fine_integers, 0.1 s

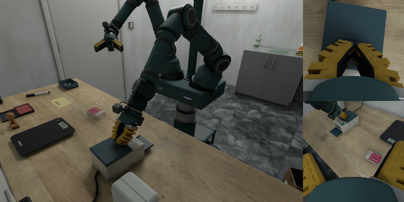R 480 -217 314, 63 68 -36, 73 -68 0, 87. L 732 166 97, 62 -3 -78, -6 -100 0, 0. Camera 1019 594 511, -64 -61 -46, -69 73 0
47993,-21732,31397,-20834,-9141,-14290,8700,73237,16601,9739,29524,-878,10258,0

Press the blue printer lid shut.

47929,-21725,31460,-20830,-9148,-14300,8699,70776,16862,12587,29351,-854,10630,3100
